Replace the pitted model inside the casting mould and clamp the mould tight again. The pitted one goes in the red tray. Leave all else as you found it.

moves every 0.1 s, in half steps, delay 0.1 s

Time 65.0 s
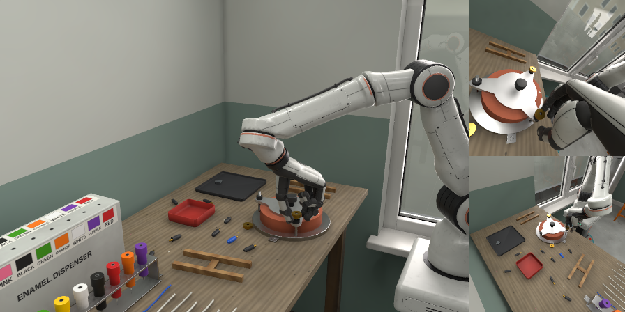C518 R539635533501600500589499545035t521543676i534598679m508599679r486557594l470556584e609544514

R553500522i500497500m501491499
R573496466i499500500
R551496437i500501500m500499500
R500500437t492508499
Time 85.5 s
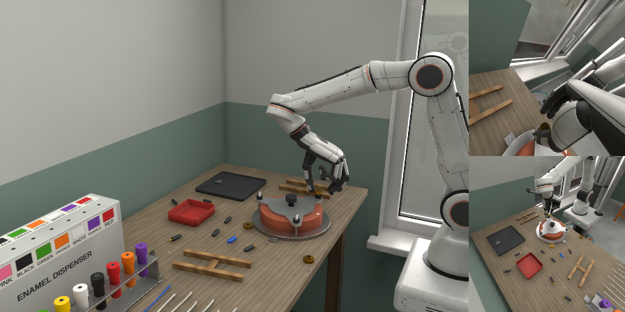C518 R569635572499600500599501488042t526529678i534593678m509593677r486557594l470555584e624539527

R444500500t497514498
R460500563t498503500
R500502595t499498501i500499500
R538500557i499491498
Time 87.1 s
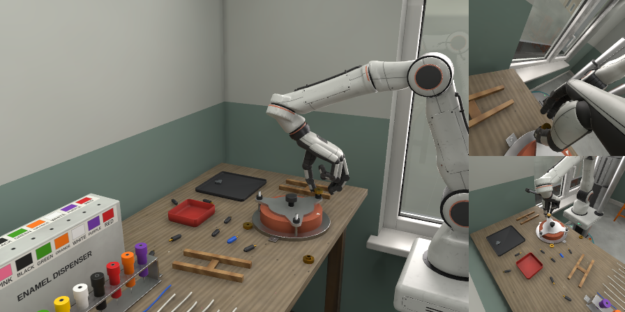C518 R569635573499600500599501488042t528529678i534592678m509593677r486557594l470555584e624539527

R445500497t495512498
R460500563t499503500
R496502595t501500500
R517500545i499490499
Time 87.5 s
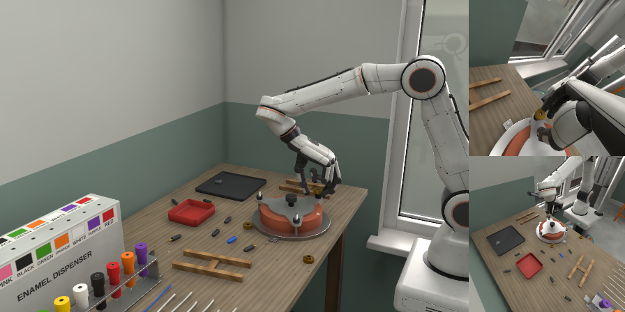C518 R562635575501600499599499487036t520541676i534599679m508599679r486557594l470555584e616543532

R520498474t501499500i500497500
R515494454m500493498
R507496480i500501500m500496499
Rm500500501
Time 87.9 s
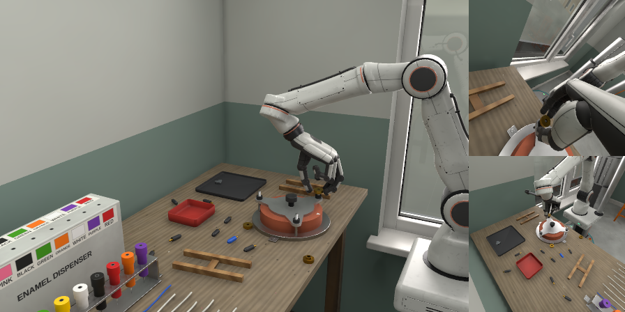C518 R565635574500600500599500488031t522540676i534592678m509592677r486557594l470555584e620541529

Rm500502501
hold
hold
Rt500504500i500495500m500495500
hold
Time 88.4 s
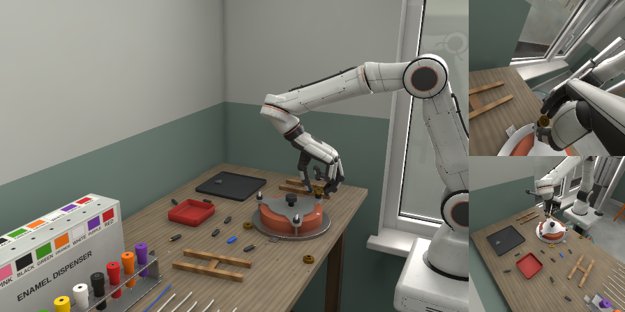C518 R565635574500600500599500488032t522540676i534593678m509593678r486557594l470555584e620541529

Rt500504500i500495500m500494500
Rt500504500i500495500m500494500
Rt500499500i500495500m500499499
Ri500495500m500500499
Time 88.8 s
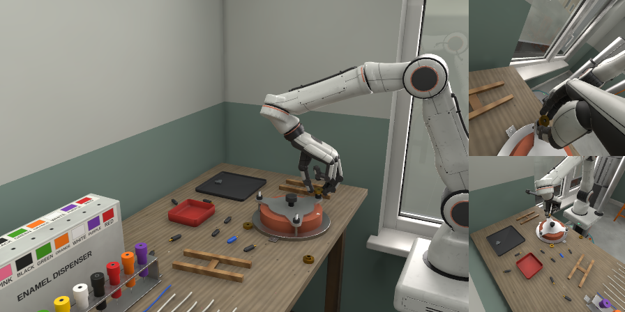C518 R565635574500600500599500488023t522544677i534587678m509588679r486557594l470555584e620541529

Rt500506498i499497499m500495498r500500499
Rt501514496i499494497m500491497r500500496l501501497
Rt501520494i498492496m499489496l501501496
Rt501518495r500500496
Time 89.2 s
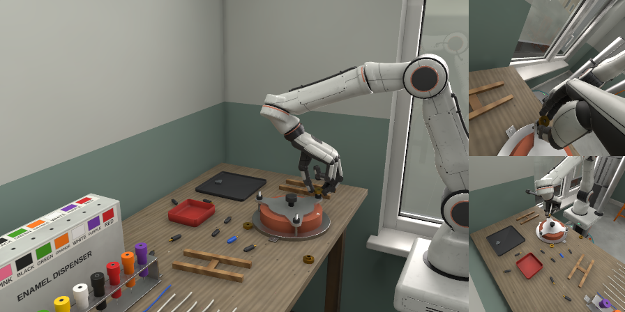C518 R565635574500600500599500488020t522545676i534585678m509587678r486558591l470556582e620541529

Rt500512497i499495498m499492497r500500496l501501496
Rr500500496
Rr500501496l501501497
Rr500501496l500501497
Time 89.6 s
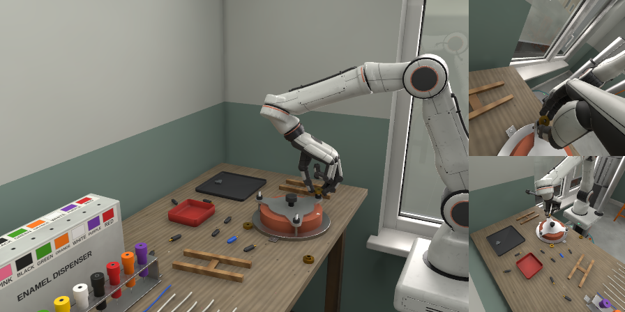C518 R565635574500600500599500488020t522545676i534586677m508587678r486557587l470557578e620541529

R502498499501474502500
R502498499501430502500t500511497i499494499r499501496l500501497
R501496497500424500500t500512497r499501496l500501497
R502492499502458499500t497514496i499492498
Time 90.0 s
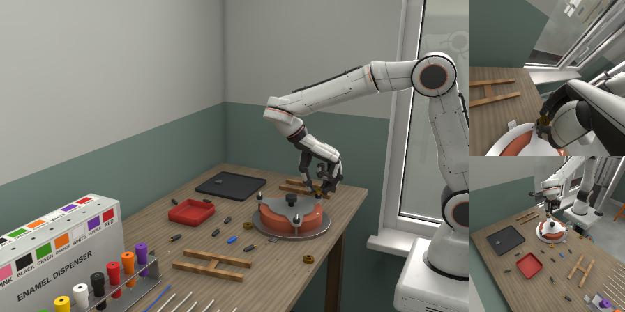C518 R565635574500600499597500525020t526545676i534587678m508585677r486559582l470558574e625538524

R502488499t495516495i498490496m500493497r500502498l500501498
R501484502t495517495i498489496
R501478502
R502476499t500516495i498491497r499501499
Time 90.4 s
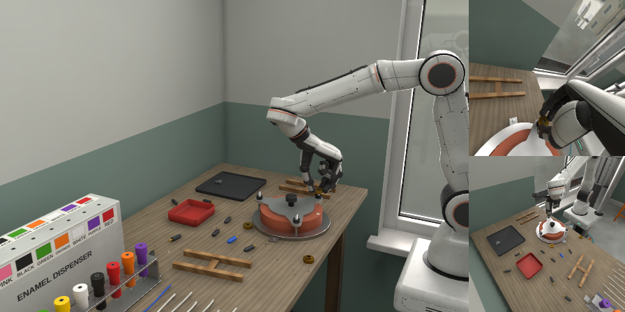C518 R565632574500600500596500529019t520546676i534586677m508585678r486560580l469559572e627538523

R503482498
R503484501
R501488502
hold
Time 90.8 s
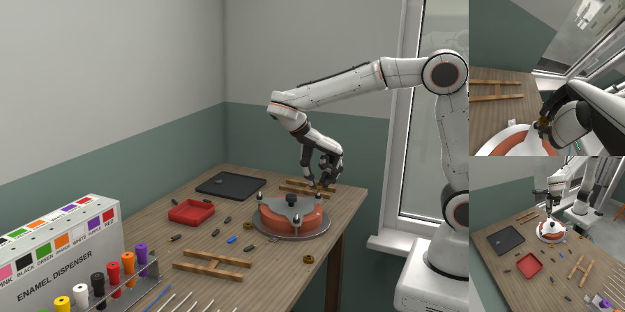C518 R565629574500600500596500529019t520546676i534586678m508585678r485561579l469560572e628538523

hold
R502498499
hold
R507496505
R516494516498504501500
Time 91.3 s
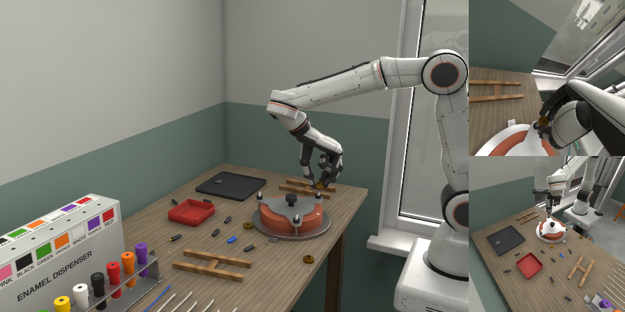C518 R566629574500600500596500529019t520546676i534586678m508585678r485561579l469560572e628538523

R527504530498510501500
R536522542500512500500
R539546542502512499500
R533566536502512499500
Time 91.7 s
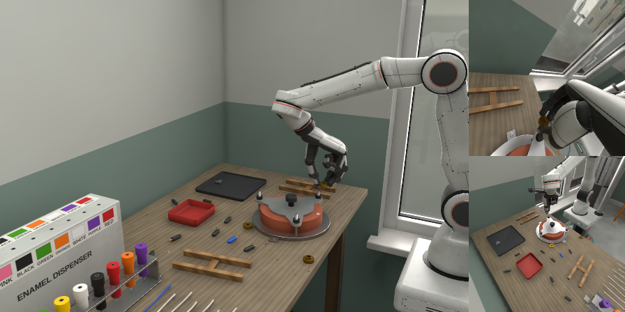C518 R572634582500600500598500521019t520546676i534586678m508585678r485561579l469560572e628538525

R524576525500508500500
R514574515500504500500t502517495m500492496
R507560505
R504544502
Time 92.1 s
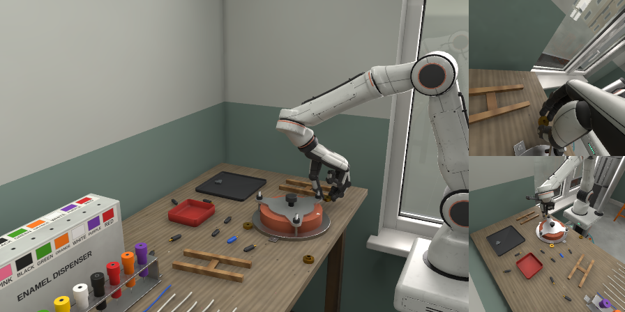C518 R575648586500600499598500517019t521545676i534586678m508585677r485561579l469560572e625539529

R503524501
R502510499
R502506499
hold
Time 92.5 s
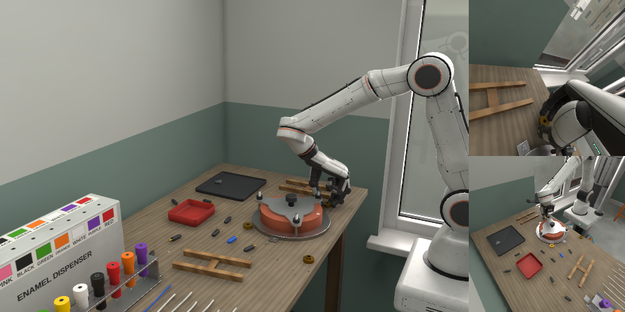C518 R576652586500600500598500517020t521545676i534587678m508585677r485561579l469560572e623540530

hold
Rt501508498i499495499m500496499
Rt500501500i500500501m500499500
Rt500499500i500501500m500501500
Rt500499500i500502500m500502500
Rt500498500m500503500
Rt500497500i500503500m500503500
Rt500493500i500508500m500507500r500500504l501498505
